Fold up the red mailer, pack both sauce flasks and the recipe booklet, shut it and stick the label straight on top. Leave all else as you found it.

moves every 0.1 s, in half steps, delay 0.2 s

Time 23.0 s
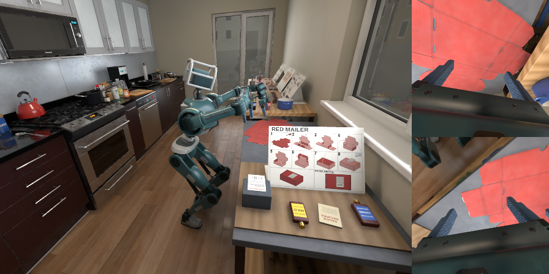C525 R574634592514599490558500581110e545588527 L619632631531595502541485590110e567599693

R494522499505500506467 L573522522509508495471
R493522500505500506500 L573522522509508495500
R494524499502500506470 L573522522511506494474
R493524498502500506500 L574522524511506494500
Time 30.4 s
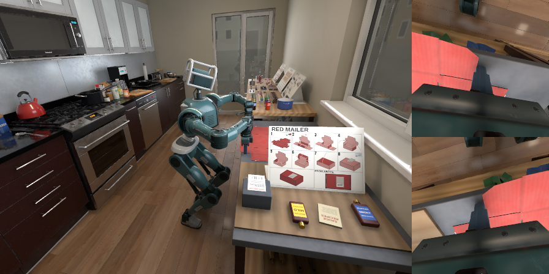C525 R556669528500600499522501598000e512610468 L581667628500600500522500598000e561612700

R504470515 L497472487
R503464518e506478505 L496464485e507482492
R503464520 L497462482
R503472518 L497472482
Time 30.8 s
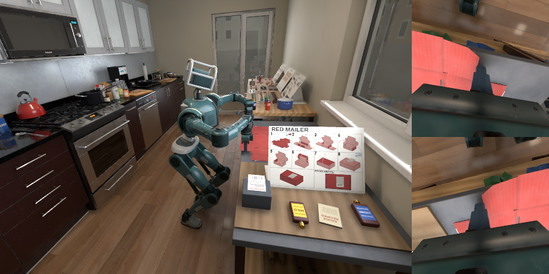C525 R556664529500600498522502597000e513609469 L581663627501600502521498598000e562612699

R501488512506500498500 L499488488494502502500
R500520493515500496500 L502520509485500504500
R496546475524498494500 L506546524476500506500
R497546480526498495500 L505546519475500507500
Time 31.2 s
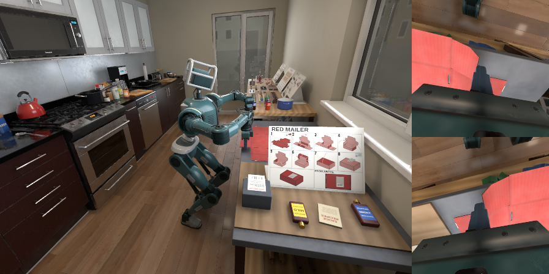C525 R556660530501600500522500597000e514605470 L580658626500600499522501598000e564609698

R501528494524500494500 L502528506476500506500
R503512508516500495500 L498512494484500502500
R503500513509500498500 L496502488491500502500
R501486512 L499486488
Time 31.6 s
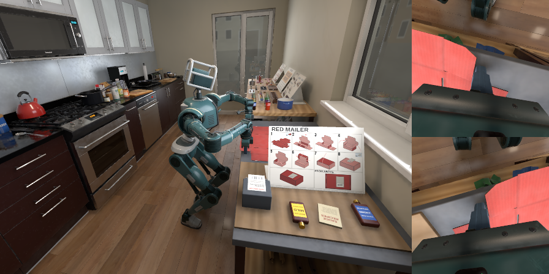C525 R556668528504598518521482596000e503612464 L581666628496598482521519596000e554612706

R502472509 L500472490
R503462518 L497462482
R506458528 L494458472
R508458540 L491458462
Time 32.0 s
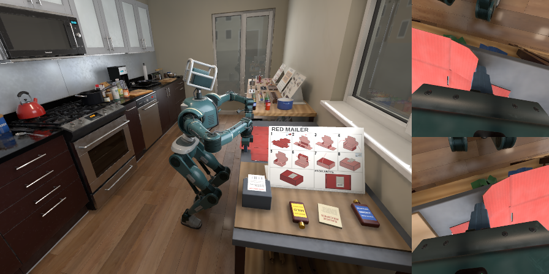C525 R556664530504598520522480595000e503612464 L581662626495598480522521595000e554612706

R509466548e540474522 L488464451
R511474554 L489474446
R513480556502500499500 L487482444e541484461
R512490559504500499500 L488490441496500501500e536488465
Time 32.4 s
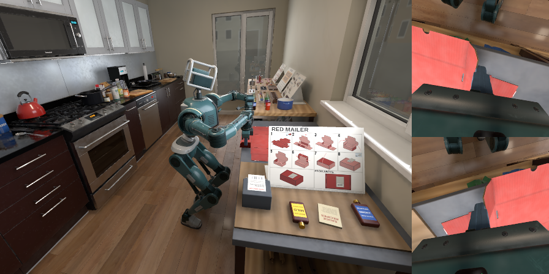C525 R558656538504598520522480596000e510608467 L579654618495598480522520595000e560610701

R512498559509500498500 L486498443491500502500
R512508559513500497500 L487510444487500503500
R511518554513500497500 L487518447485500504500
R511528547513500497500 L488528451485500504500
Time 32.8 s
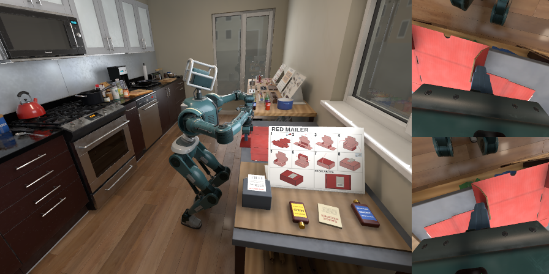C525 R561654550505597524521476595000e519606473 L576653606494597476521524595000e568608693

R511534540513500497500 L491534459487500503500
R508538530512500496500 L492538470488500501500
R505536519510500497500 L495536481491500502500
R501532512506500498500 L497530490494500502500
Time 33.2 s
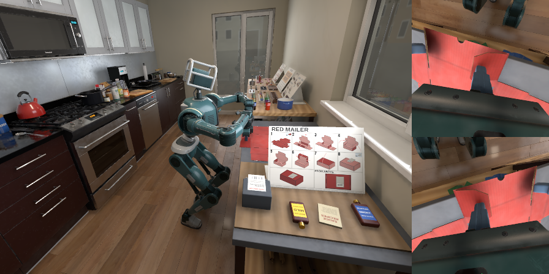C525 R563660560507594533521467592000e523611476 L574659596492594467521534592000e571612689

R501524504 L500524493
R500514503 L500514497
L499508498
hold
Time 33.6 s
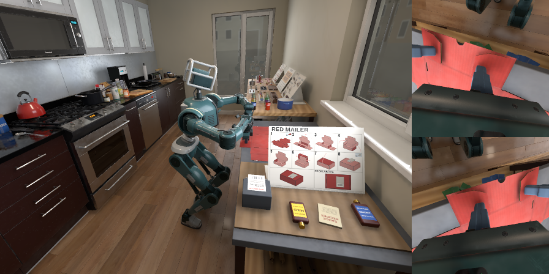C525 R564666562509593536520463591000e523616477 L573664594492593464521537591000e571615689

hold
R496474485494500502500 L503476513507500500500
R491442469485500504500 L508444530515500496500
R490420457476500506500e500434500 L511420544522500493500e501478502
R492420450472500506500e502428506 L516418551528500494500e502448496
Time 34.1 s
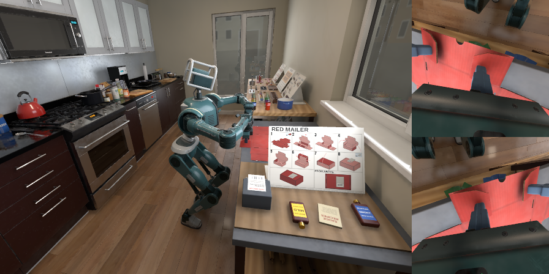C525 R563662560508594533521466592000e523615476 L574661596492594467521534592000e571614688

R513438442474500505500 L538438549527500492500
R536460432477500503500 L563460542523498490500
R557482426479500499500 L583484539518498491500
R571496425482500496500 L595496538515500491500
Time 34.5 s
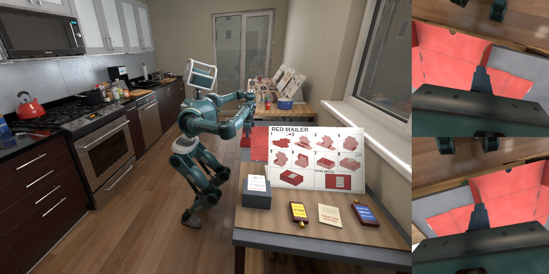C525 R564648548505599515522484596000e523602477 L580646606498599484522516596000e571605688

R575502427484502495500 L600504534513500490500
R575508430485502494500 L599510530510500490500
R577520436488500494500e510500510 L595522525507500490500
R576532441491500495500 L592532518505500491500
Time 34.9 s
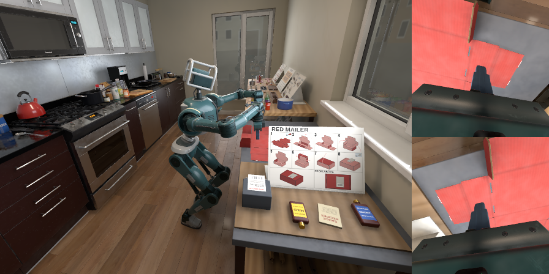C525 R579647533507600503522496597000e523600478 L600645614505600494522504597000e573604686

R578542447495500494500 L591544513502500493500e514512479
R576552454498500494500 L589552507500500493500e513512480
R579556455498500494500 L589558507500500493500
R572552459498500494500 L582554505498500494500
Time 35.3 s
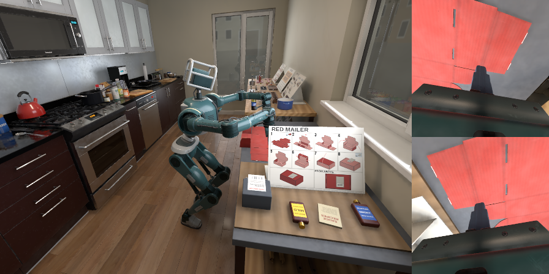C525 R595654521510599498522500598000e527601481 L619652618510599497522500598000e575606683

R544532476 L551534504499500496500
R517512492
L502500499
hold
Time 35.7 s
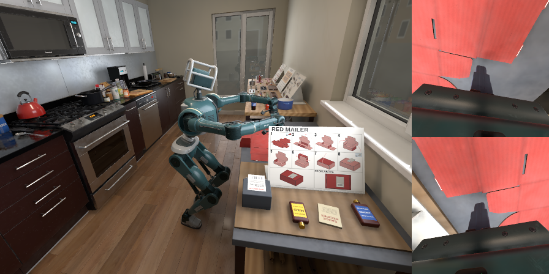C525 R607663514513599497522500598000e531607485 L633661619513599497522500598000e578610678

R500502500
hold
hold
hold
hold
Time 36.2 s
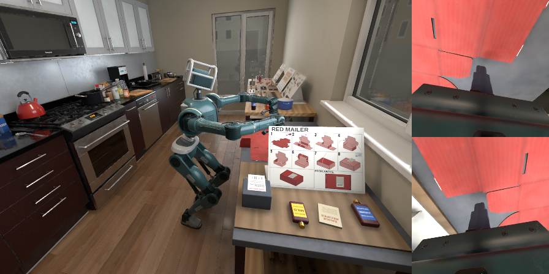C525 R607663514513599497522500598000e531607485 L633661619514599497522500598000e578610678

R498516501 L505516496
R498530501 L506530495
R495532504 L502532493
R489522506 L494522495
R480510510 L480510497
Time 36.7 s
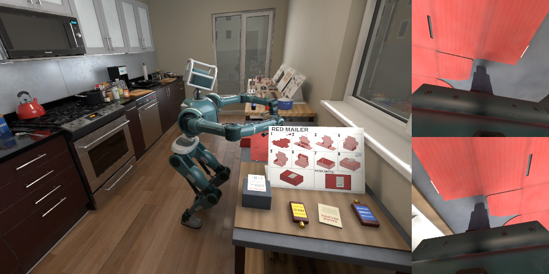C525 R607667514513599497522500598000e531609485 L634665618513599497522500598000e578611677

R470504513501500502500 L466506501501500504500
R449502516502500506500e481494479 L445506507502500509500e497502510
R433504514503500510500e475492474 L429506512503500513500e483494531
R424504513503500513500 L418506515503500513500
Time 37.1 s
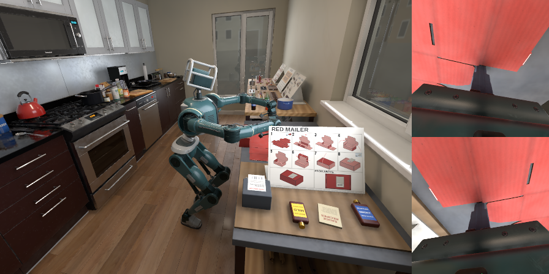C525 R602669516513599497522500598000e530610483 L630666618513599497522500598000e578612678

R423504514504500515500 L415504517504500515500
R428504515504498515500 L424504516504500515500
R439504512503498513500 L437504513503500513500
R462504506 L460504508
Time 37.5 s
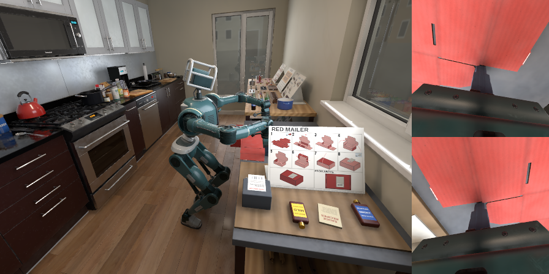C525 R586669519505600499522500598000e524609477 L613667621505600499522500598000e574611685

hold
hold
hold
R514498492 L517498502
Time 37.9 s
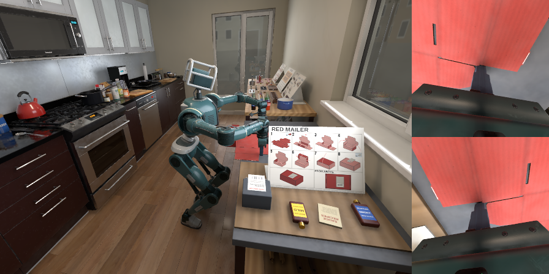C525 R580669520501600500521500598000e521610475 L607667622501600499522500598000e572612688

R529492485501502502500 L535494503501502502500
R531496491 L535496496
R520502503 L519502488
R510504510499500498500 L506504485
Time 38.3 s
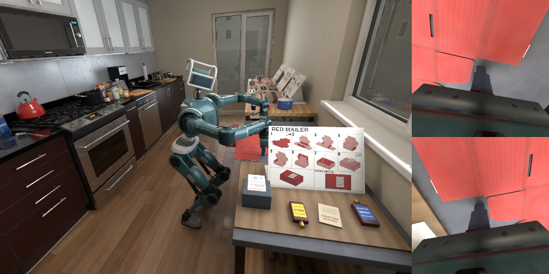C525 R583668518500600500522500598000e522610475 L611666622500600500522500597000e573612687

R505502514 L499502486
R504500515 L499498488
R503494513 L499496488
R503484513 L497484487
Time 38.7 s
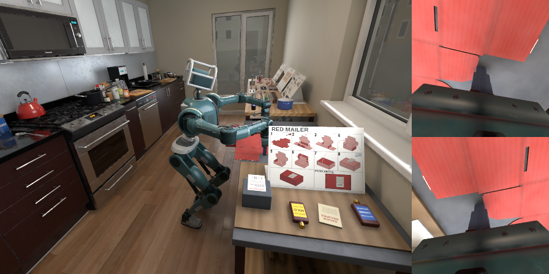C525 R585669520500600499522501597000e524610477 L612667620500600501522499597000e575612684

R504470515e504478505 L496470485
R503462518e504478505 L494462482
R503462520e505480506 L495462481
R503474520e504490505 L495472481
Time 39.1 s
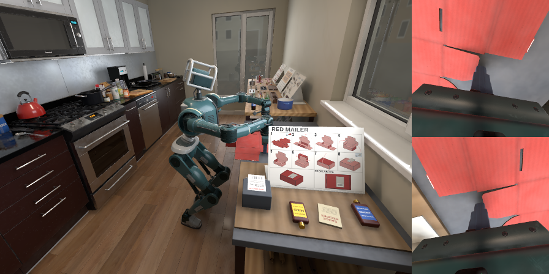C525 R585665521500600498523502597000e525608478 L612663619501600502522498598000e575611683

R503488513504500499500 L497488487494500502500
R499520496515500496500 L502520506485500504500
R496546478524498494500 L504546522476500506500
R497546482526498495500 L503546518474500505500
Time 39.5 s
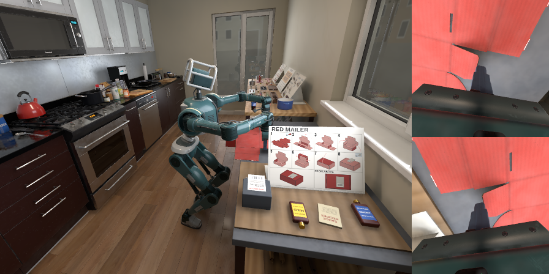C525 R586660522500600500523500597000e526605479 L612658618500600500522500598000e576609682

R499528496524500494500 L502530506476500506500
R502512506516500495500 L498512494484500505500
R503502510509500498500 L499500488491500502500
R501486512 L496484488e502490499
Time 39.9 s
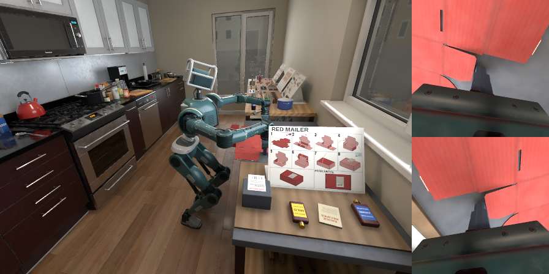C525 R585668520504598518522482596000e519612473 L613666620496598482522518596000e571614689

R501472512 L497472490e503484498
R505460519 L495462481
R506458528 L494458472
R509458541e521474517 L491460459e510492490
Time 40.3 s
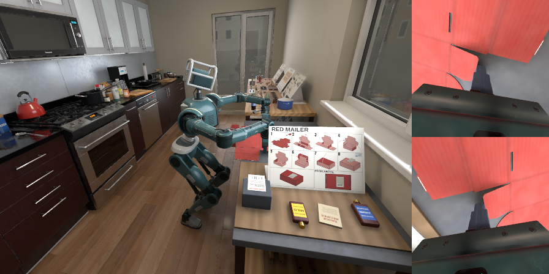C525 R586664522504598520522480595000e519612473 L612662618496598480522520595000e571612689

R509464551e514482515 L489464450e520486470
R511476554e528484526 L489476446
R511482554503500500500e529490528 L487480444498500501500
R514488557504500499500e525492526 L486490443496500501500
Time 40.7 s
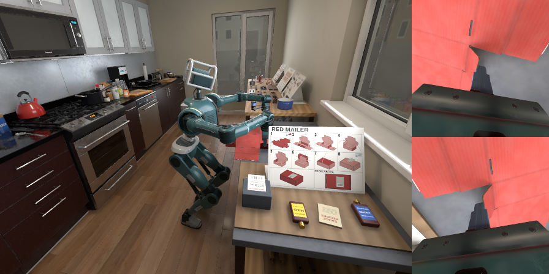C525 R587656530505598520522480595000e523608476 L610654610496598480522520595000e574610685

R512498559509500498500 L486500443491500502500
R514508557510500497500 L487510444488500504500
R513518553513500497500 L488518449487500503500
R511528547515498496500 L487528454487500503500
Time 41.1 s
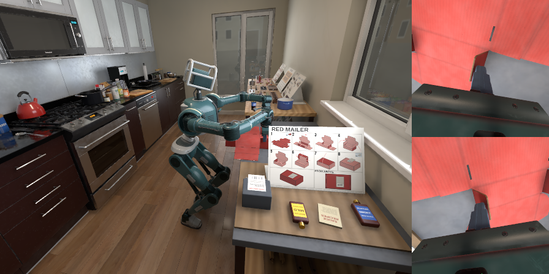C525 R590654542505597524522475594000e529606482 L608653598494597476522525594000e578609678

R509534541515500496500 L488534459487500503500
R508536530512500496500 L491536469487500503500
R505536519509500498500 L494536479490500503500
R503532510506500498500 L497530490
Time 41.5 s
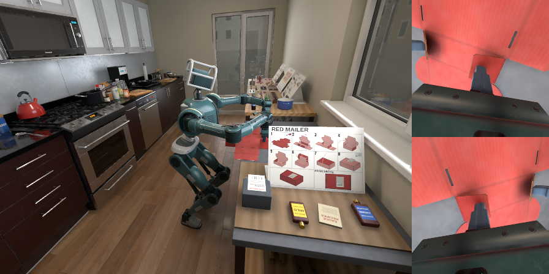C525 R592660552508594533521466592000e532612485 L605659588492594467521534592000e580613674

R502524506 L500524493497500500500
R500514503 L500514497
hold
hold
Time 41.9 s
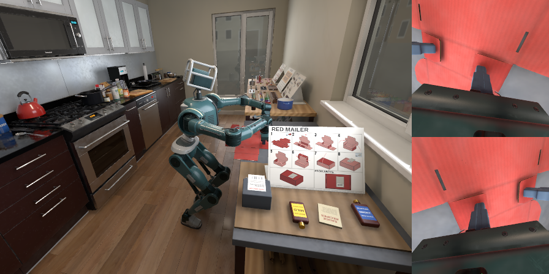C525 R593666554509593536521462590000e532617486 L605664586492593463521538590000e579617674

R497476487492500503500 L503478513507500500500
R492446470486500505500e502454499 L508448530516500498500e502486499
R489426460479500506500e499464496 L512426541521500494500e502448499
R485426458474498505510e501438504 L510426543525502493510
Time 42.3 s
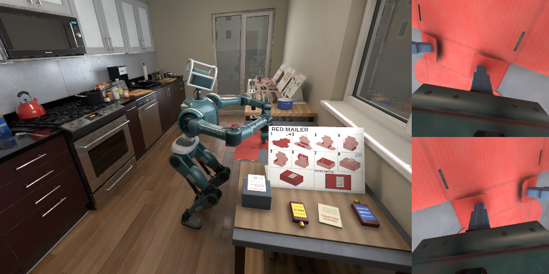C525 R593663552508594533521466592000e532615486 L605661588492594467521534591000e579616674

R476440473474488502509 L502436536522512493508
R465454491476476498522 L491456527518526494515
R454480515482462493500 L481478515512540493500
R446494531484452489524 L472492504506550495515
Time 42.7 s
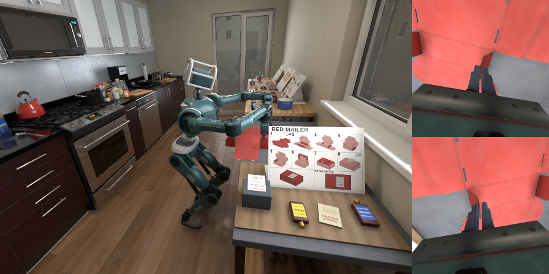C525 R589648545505598517516483597008e532603486 L606646596496598482528518594007e580606673

R441500541487448490500 L467500500504554495500
R440500544489446489520 L467500500504554495512
R439500542489446489500e501488504 L470500500504554495500
R441500541487448490520e503484508 L469500499502554496512
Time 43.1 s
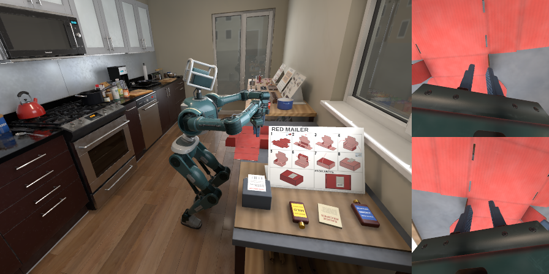C525 R577647552508599508480494598040e531600486 L600645597495599489561512579030e580604673

R440500544487446490500e508486514 L469500499502556496500
R443500544489448489520e511488517 L470500500504554495512
R442500542489448489500e513486523 L469500499504554495500
R442500542487448490520e515486526 L469498499502554496512
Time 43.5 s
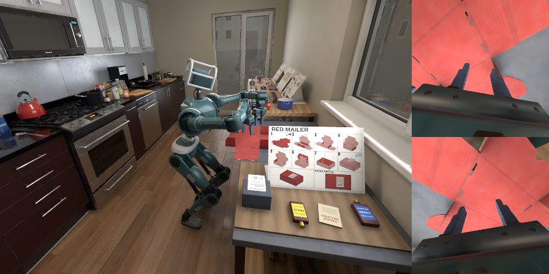C525 R564647561514599503444505582069e532597488 L593645597495600494587507548051e580605672

R442500542487448490500e517484532 L470498500502554496500
R440502544489448489518 L472500499504554495510
R445506540490452490500 L473504498504550495500
R451514535490456493508 L473512498502544496504
